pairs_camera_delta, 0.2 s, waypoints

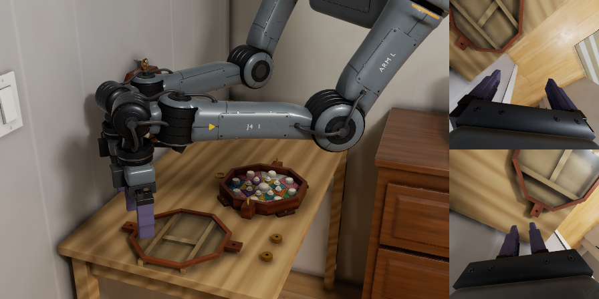R -242 78 1273, 0 91 42, 30 40 -87, 24. L -162 129 1026, 0 91 42, 36 39 -85, 94. Base. Camera 719, 0 -91 -42

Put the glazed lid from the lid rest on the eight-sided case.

R: position x=+2 y=+1 z=+0 rotation rx=+0.0 ry=+0.0 rz=+0.0 | L: position x=+2 y=+1 z=+0 rotation rx=-0.1 ry=+0.0 rz=-0.1 | base forward=+9 left=-9 turn_left=+1.5
